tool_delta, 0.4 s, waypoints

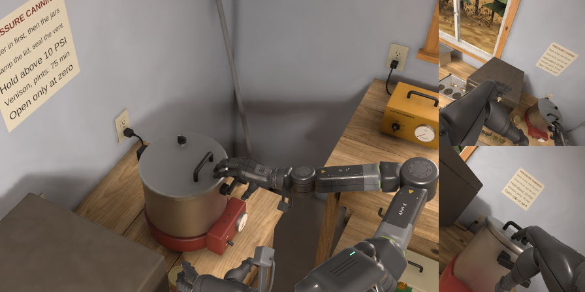R 21 1267 1099, -63 75 21, -71 -66 25, 96, tips 15 -12 123, 21 99 126, 4 106 125, -13 107 122, -28 104 102. L -12 878 571, 3 53 85, 99 -11 3, 96, tips 15 12 123, 21 -106 124, 4 -106 125, -13 -107 122, -28 -104 102. Camera 1518, -1 71 71, 100 1 0

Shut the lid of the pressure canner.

R501491506500500499500t500500500i500505498m500500500r500500500l500500500 L500501499500500500500
